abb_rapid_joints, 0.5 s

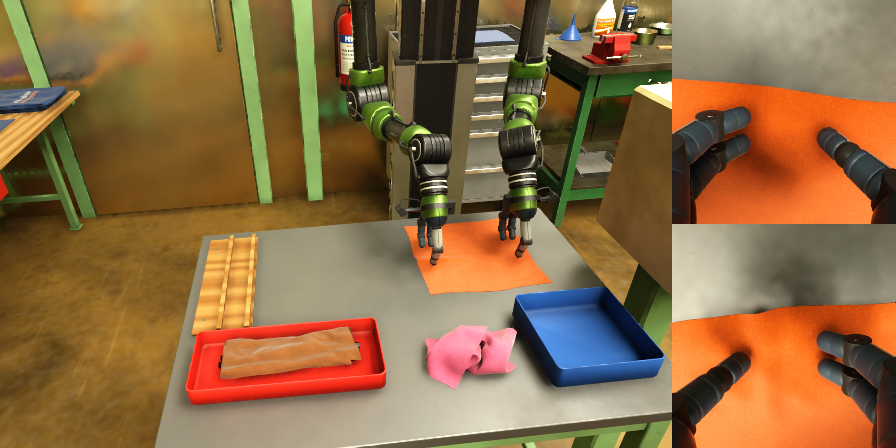R joints -22 -1 96 -11 -58 -162, 497 -73 869, -2 -1 -100, -99 -11 2, 50, tips 0 -34 145, 12 33 147, -12 33 147. L joints -18 -6 102 -17 -61 -152, 471 127 869, -2 0 -100, 99 12 -2, 50, tips 0 34 146, 12 -33 147, -12 -33 147. Torso joints 733. Base. Camera 1450 -241 1560, -84 -4 -54, -3 100 -4
T_ROB_R: MoveAbsJ [-21.9,-0.8,96.3,-11.4,-58.2,-162.0], vmax, fine, tool0;
T_ROB_R: g_MoveTo 49.8;
T_ROB_R: Set_thumb [0.0,-34.2,145.3];
T_ROB_R: Set_index [11.5,32.6,146.8];
T_ROB_R: Set_middle [-11.5,33.0,146.9];
T_ROB_L: MoveAbsJ [-17.5,-6.5,102.2,-17.2,-60.6,-152.0], vmax, fine, tool0;
T_ROB_L: g_MoveTo 49.6;
T_ROB_L: Set_thumb [0.0,33.9,145.6];
T_ROB_L: Set_index [11.5,-32.8,146.6];
T_ROB_L: Set_middle [-11.5,-32.7,146.8];
Set_torso [732.7];
Set_base [0.0,0.0,0.0];

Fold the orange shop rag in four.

T_ROB_R: MoveAbsJ [-21.9,-0.7,95.2,-11.4,-57.2,-161.9], vmax, fine, tool0;
T_ROB_R: g_MoveTo 50.5;
T_ROB_R: Set_thumb [0.0,-34.2,145.7];
T_ROB_R: Set_index [11.5,32.9,146.9];
T_ROB_R: Set_middle [-11.5,33.3,146.9];
T_ROB_L: MoveAbsJ [-17.4,-6.2,101.0,-17.4,-59.6,-151.8], vmax, fine, tool0;
T_ROB_L: g_MoveTo 50.1;
T_ROB_L: Set_thumb [0.0,34.2,145.6];
T_ROB_L: Set_index [11.5,-33.0,146.6];
T_ROB_L: Set_middle [-11.5,-33.0,146.8];
Set_base [0.0,0.1,0.0];
